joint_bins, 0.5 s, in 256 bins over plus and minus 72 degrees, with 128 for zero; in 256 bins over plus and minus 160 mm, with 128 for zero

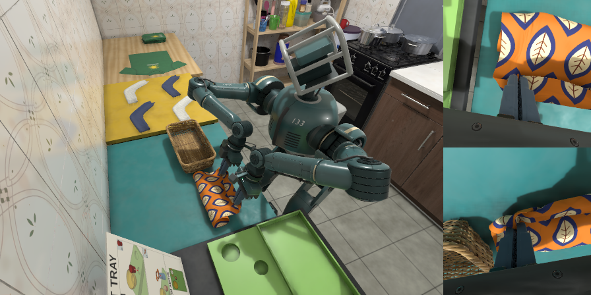R joints 101 21 -95 121 -100 92 -68, 383 -36 75, 34 -7 -94, 20 98 0, 3. L joints 127 36 -124 127 -92 59 -105, 412 118 77, 34 -7 -94, -21 -98 -1, 2. Torso joints 246. Base. Camera 741 532 810, -39 -63 -67, -86 51 2

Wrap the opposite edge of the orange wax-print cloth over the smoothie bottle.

120 126 120 131 116 124 135 10 117 127 124 131 110 125 140 0 128 128 128 128
